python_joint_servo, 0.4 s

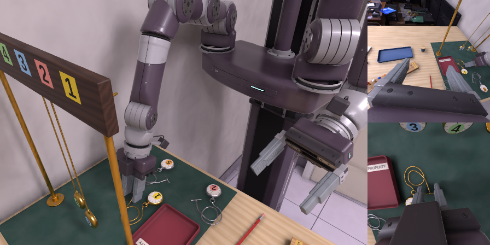R joints -22 71 -4 87 -10 10 16, 549 6 24, 28 8 -96, 28 -96 0, 29. L joints 43 -8 63 114 125 51 9, 406 317 227, 85 -8 -53, -12 -99 -3, 94. Torso joints 824. Camera 723 440 551, -52 -65 -55, -78 63 0
right.servo_j([-0.392, 1.241, -0.074, 1.517, -0.177, 0.168, 0.275])
right.gripper.move(0.029)
left.servo_j([0.751, -0.144, 1.101, 1.990, 2.184, 0.897, 0.151])
left.gripper.move(0.094)
torso.move(0.824)

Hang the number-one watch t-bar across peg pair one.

right.servo_j([-0.428, 0.953, 0.011, 1.706, -0.510, 0.107, 0.648])
right.gripper.move(0.027)
left.servo_j([0.752, -0.145, 1.102, 1.992, 2.183, 0.897, 0.150])
